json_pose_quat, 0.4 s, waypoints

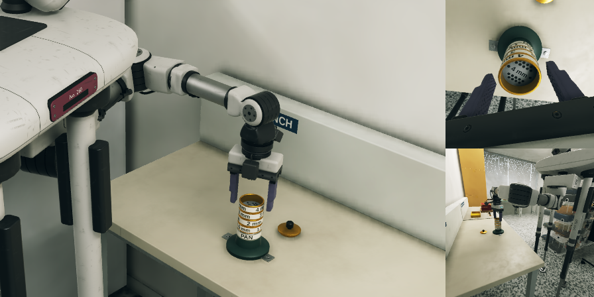R 490 -354 126, -1 0 -100, 0 -100 0, 73. Base. Camera -873 -732 978, 84 28 -46, 34 -94 5
{"arm": {"position": [0.490, -0.354, 0.126], "rotation": [0.002, -1.000, 0.001, 0.005], "gripper": 0.073}, "base": [0.000, 0.000, 0.000]}

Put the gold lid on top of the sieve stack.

{"arm": {"position": [0.499, -0.361, 0.154], "rotation": [0.004, -1.000, -0.016, 0.004]}}
